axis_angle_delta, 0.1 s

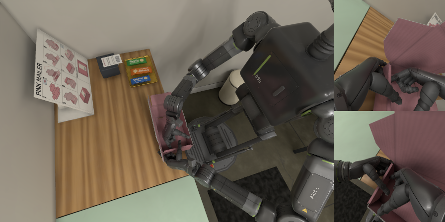R 403 56 861, -47 52 -71, 88 20 -44, 67, tips 15 -12 123, 17 97 127, 6 44 75, -10 40 66, -22 39 59. L 450 64 852, -2 -92 -40, -93 -12 34, 72, tips 17 12 122, 15 -106 124, 7 -43 75, -10 -40 66, -21 -39 59. Base. Camera 561 227 1665, -17 -40 -90, -96 29 6

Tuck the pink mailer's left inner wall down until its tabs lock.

right position: 0.0 0.8 0.0; rotation: 0.46 0.88 -0.09 2.8; gripper: 6.9; thumb: 0.0 0.0 0.0; index: 0.8 0.6 -0.2; ring: 0.0 0.0 0.0; little: 0.1 0.0 0.1
left position: 0.3 -0.7 1.4; rotation: -0.15 0.90 -0.40 6.3; gripper: 6.7; thumb: -0.4 -0.4 0.1; index: 0.0 0.1 0.0; middle: 0.0 0.0 0.5; ring: 0.0 0.0 0.0; little: 0.0 0.0 0.0
base: 0.0 0.0 0.0
